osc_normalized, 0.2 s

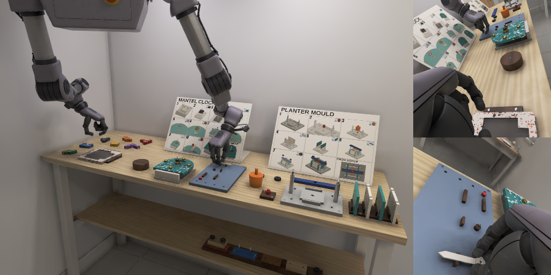R 210 -432 32, 0 -1 -100, -63 77 0, 8, tips 15 35 124, 21 57 126, 5 60 125, -11 40 61, -27 37 56. L 365 134 115, -14 -4 -99, 0 100 -4, 14, tips 15 -26 109, 23 -67 110, 5 -43 74, -11 -40 66, -27 -38 59. Base. Camera -1009 -210 511, 95 -12 -28, -12 -99 2

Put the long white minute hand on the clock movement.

[0.000, 0.000, 0.000, 0.000, 0.000, 0.000, 1.00, 0.000, 0.000, 0.000, 0.000, 0.000, 0.000, 0.000, 0.000, 0.000, 0.000, 0.003, -0.017, 0.000, 0.003, -0.006, 0.000, 0.000, 0.000, 0.000, 0.000, 0.000, 0.71, 0.000, 0.000, 0.000, 0.000, 0.000, 0.000, 0.000, 0.000, 0.000, 0.000, 0.000, 0.000, 0.000, 0.000, 0.000, 0.000, 0.000, 0.000]
